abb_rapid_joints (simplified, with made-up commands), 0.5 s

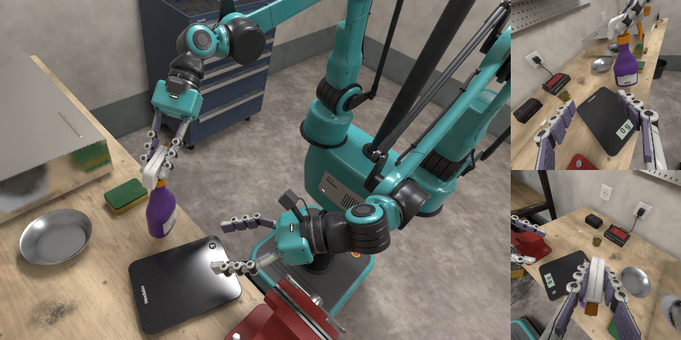R joints 13 14 111 40 55 124, 679 -195 257, 67 38 -64, 49 -87 0, 23. L joints -1 22 131 55 53 106, 662 -5 189, 58 -67 -47, -79 -61 -10, 80. Torso joints 150. Camera 888 198 726, -55 -41 -72, -70 70 14
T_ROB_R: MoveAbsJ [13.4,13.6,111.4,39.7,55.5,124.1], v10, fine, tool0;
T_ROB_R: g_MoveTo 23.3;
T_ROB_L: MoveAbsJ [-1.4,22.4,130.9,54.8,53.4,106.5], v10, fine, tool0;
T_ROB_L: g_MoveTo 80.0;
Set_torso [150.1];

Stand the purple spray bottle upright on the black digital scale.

T_ROB_R: MoveAbsJ [2.3,21.3,110.3,38.2,53.2,127.1], v300, fine, tool0;
T_ROB_R: g_MoveTo 0.0;
T_ROB_L: MoveAbsJ [-1.4,22.2,130.9,54.8,53.3,106.3], v10, fine, tool0;
